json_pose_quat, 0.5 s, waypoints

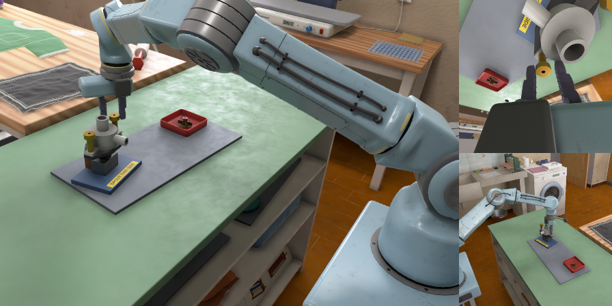R 720 34 136, 0 0 -100, 50 86 0, 28. Base. Camera 72 658 586, 43 -74 -52, -84 -54 9
{"arm": {"position": [0.720, 0.034, 0.136], "rotation": [0.000, 0.261, 0.965, -0.001], "gripper": 0.028}, "base": [0.000, 0.000, 0.000]}

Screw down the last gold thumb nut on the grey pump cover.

{"arm": {"position": [0.731, 0.032, 0.136], "rotation": [0.001, -0.184, 0.983, -0.001]}}
